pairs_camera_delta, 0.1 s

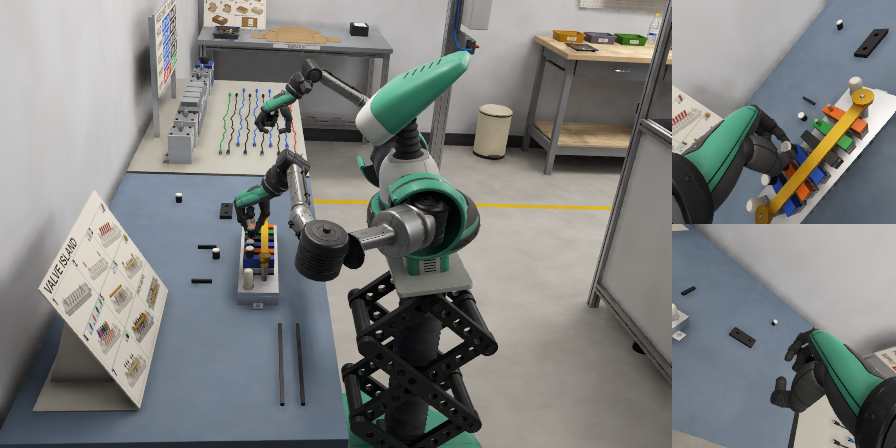R -188 -270 2068, -7 90 42, -99 -2 -11, 16, tips 17 25 106, 17 68 108, 7 44 74, -10 40 66, -21 39 59. L -213 9 1720, -8 89 45, 96 18 -19, 4, tips 17 -33 124, 16 -59 125, 7 -45 62, -10 -43 56, -22 -41 51. Base. Camera 897, 7 -90 -44

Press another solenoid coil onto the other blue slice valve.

R: position x=+0 y=+0 z=+0 grip=+1 thumb thumb_x=+0 thumb_y=+0 thumb_z=+0 middle middle_x=+0 middle_y=+0 middle_z=+0 ring ring_x=+0 ring_y=+0 ring_z=-1 little little_x=+0 little_y=+0 little_z=+0 | L: position x=+0 y=-2 z=-2 grip=-4 thumb thumb_x=+1 thumb_y=-31 thumb_z=-13 index index_x=+7 index_y=+32 index_z=-16 middle middle_x=+0 middle_y=+0 middle_z=+0 ring ring_x=+0 ring_y=+0 ring_z=+0 little little_x=+0 little_y=+0 little_z=+0 | base forward=+0 left=+0 turn_left=+0.0
